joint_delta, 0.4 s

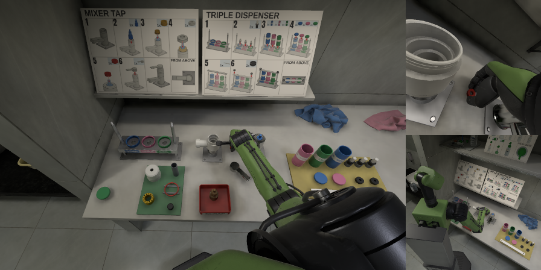R joints 10 21 71 -50 35, 524 -376 15, 0 0 -100, 83 -55 0, 18, tips 15 30 124, 24 63 125, 6 62 125, -10 40 66. Torso joints 880. Base. Head -25 53. Camera 116 -31 787, 55 -25 -80, -42 -91 0

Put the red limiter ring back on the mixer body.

R495505521484504482t502520493i499492497m500491496r500500495
